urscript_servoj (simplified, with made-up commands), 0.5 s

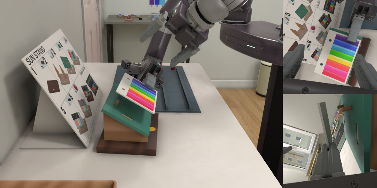R joints -21 73 15 67 -52 -74 -101, 566 183 120, 34 94 0, 47 -17 -86, 2. L joints 27 12 58 51 -123 -62 -168, 561 260 253, 46 -60 -66, -75 12 -64, 94. Torso joints 713. Base. Camera 826 981 443, -26 -89 -38, -96 28 1
right: servoj([-0.3599, 1.2820, 0.2555, 1.1732, -0.9066, -1.2972, -1.7633])
right: rq_move(248)
left: servoj([0.4718, 0.2176, 1.0043, 0.8986, -2.1512, -1.0866, -2.9292])
left: rq_move(0)
set_torso([0.713])
set_base([0.000, 0.000, 0.0000])

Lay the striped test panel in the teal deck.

right: servoj([-0.3646, 1.3211, 0.2411, 1.1276, -0.8967, -1.2844, -1.7583])
right: rq_move(255)
left: servoj([0.4715, 0.2195, 1.0036, 0.8974, -2.1513, -1.0874, -2.9288])
set_base([0.000, 0.000, 0.0001])
